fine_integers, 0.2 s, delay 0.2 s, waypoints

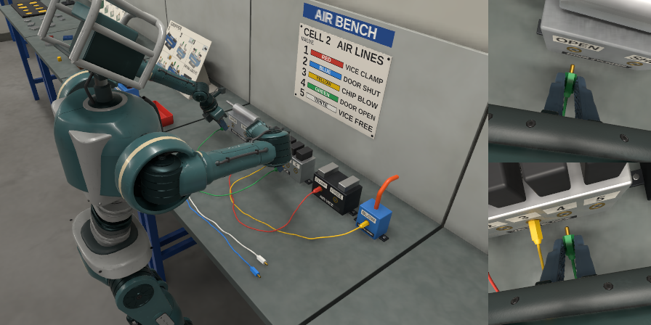R 592 0 56, 48 -1 -88, -2 -100 1, 14. L 594 356 56, 47 -2 -88, -2 -100 1, 14. Base. Camera -229 -903 943, 48 65 -58, 81 -59 0
59239,37,5573,30359,-244,7681,1450,59395,35603,5647,30345,-212,7572,1445,0,0,0

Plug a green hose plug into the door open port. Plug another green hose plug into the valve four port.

60723,-177,5561,30357,-256,7682,44,61131,35787,5607,30473,-214,7096,45,76,-7,5
